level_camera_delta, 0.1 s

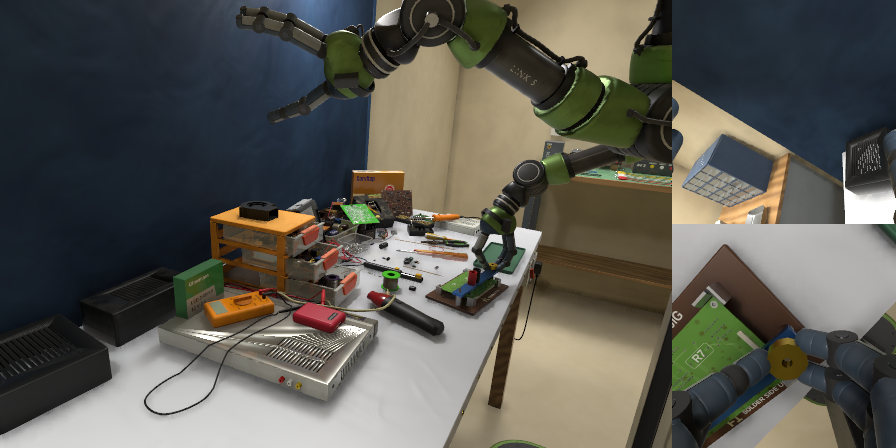R 417 416 1022, 1 100 -1, 98 -1 18, 14, tips 0 -16 144, 12 15 145, -12 14 146. L -99 -20 627, -99 9 15, 15 83 53, 126, tips 0 75 145, 12 -74 147, -12 -74 147. Base. Camera 475, 1 30 95, 100 -3 0

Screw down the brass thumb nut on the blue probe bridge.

R499500500500503501486t500518492i500487495m500487495 L500500500 B500500500
